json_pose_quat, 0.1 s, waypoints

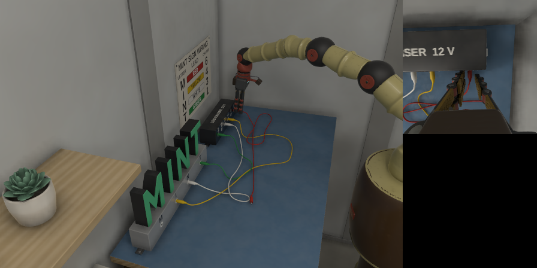R 658 -577 56, 10 -2 -99, -20 -98 0, 26. Base. Camera 571 1056 909, 15 -84 -52, -99 -15 -4
{"arm": {"position": [0.658, -0.577, 0.056], "rotation": [0.007, 0.994, -0.101, 0.050], "gripper": 0.026}, "base": [0.000, 0.000, 0.000]}

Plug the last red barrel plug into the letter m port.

{"arm": {"position": [0.654, -0.571, 0.067]}}
